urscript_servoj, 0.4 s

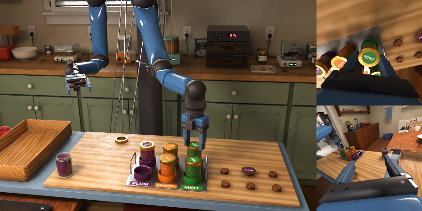R joints -31 -5 105 65 -44 115, 428 158 246, 33 93 -17, 94 -33 0, 86. L joints 72 32 65 0 -96 -60, 251 732 119, 0 0 -100, -20 98 0, 59. Torso joints 788. Base. Camera 1114 1539 731, -60 -71 -36, -76 65 -2
servoj([-0.5420, -0.0946, 1.8350, 1.1316, -0.7684, 2.0066]) # right
rq_move(22) # right
servoj([1.2509, 0.5560, 1.1280, -0.0012, -1.6794, -1.0455]) # left
rq_move(95) # left
set_torso([0.788])
set_base([0.000, 0.000, 0.0000])

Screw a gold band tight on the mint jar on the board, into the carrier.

servoj([1.2511, 0.5567, 1.0927, -0.0009, -1.6440, -1.0454]) # left
rq_move(119) # left
set_base([0.000, 0.000, 0.0004])
